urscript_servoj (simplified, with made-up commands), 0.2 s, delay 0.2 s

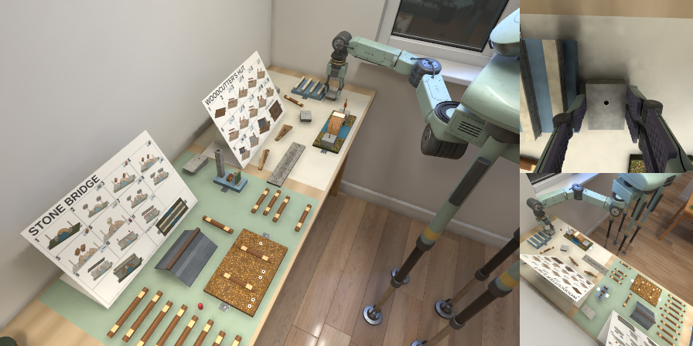R joints 60 96 -87 73 -85 95 86, 793 -242 35, 0 0 -100, -95 -31 0, 48. Torso joints 592. Base. Camera 102 983 887, 48 -50 -72, -72 -69 0
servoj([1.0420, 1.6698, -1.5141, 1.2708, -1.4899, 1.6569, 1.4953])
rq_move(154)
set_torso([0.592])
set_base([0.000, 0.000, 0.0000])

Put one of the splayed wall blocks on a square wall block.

servoj([1.0449, 1.7057, -1.4894, 1.2735, -1.4627, 1.6899, 1.5006])
rq_move(174)
